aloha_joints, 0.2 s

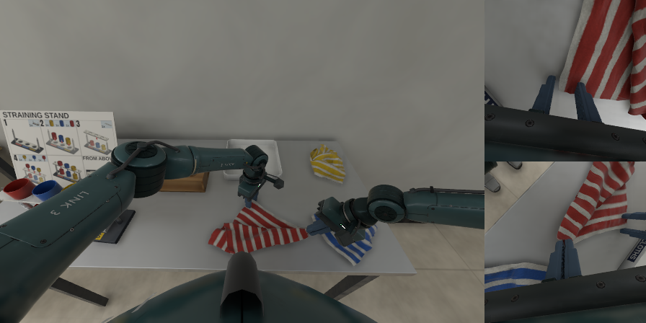R joints 89 69 -123 123 79 -34 83, 362 -202 75, 16 45 -88, 46 75 47, 2. L joints 76 -4 -110 52 -88 68 -67, 502 -34 13, -3 2 -100, -82 57 3, 31. Torso joints 494. Base. Head 0 43. Camera 112 0 577, 73 0 -68, 0 -100 0
[1.333, -0.075, -1.923, 0.906, -1.540, 1.192, -1.165, 0.28, 1.553, 1.196, -2.155, 2.138, 1.377, -0.590, 1.446, 0.02, 0.494, 0.000, 0.000, 0.000, -0.001, 0.750]

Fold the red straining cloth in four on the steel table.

[1.335, -0.061, -1.927, 0.934, -1.545, 1.187, -1.150, 0.26, 1.553, 1.196, -2.155, 2.139, 1.377, -0.590, 1.446, 0.04, 0.493, 0.000, 0.000, 0.000, -0.001, 0.750]
